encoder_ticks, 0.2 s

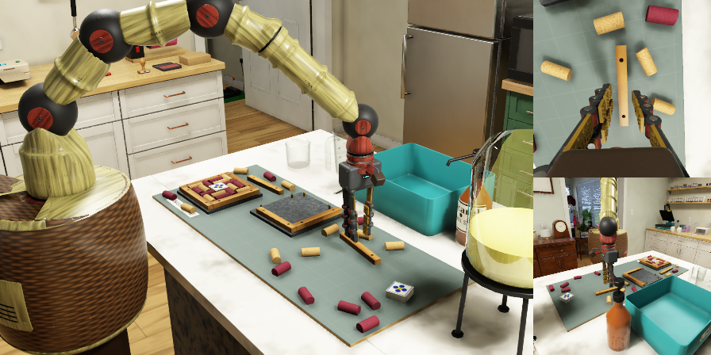R joints 57 44 25 66 0 45 -116, 415 -596 68, 0 0 -100, 85 -53 0, 31. Torso joints 385. Base. Camera -879 -1191 832, 76 51 -40, 54 -84 -5
2700,2546,2334,2793,2051,2563,731,31,385,0,0,2048

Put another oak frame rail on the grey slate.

2699,2547,2335,2793,2050,2559,733,31,385,0,0,2048
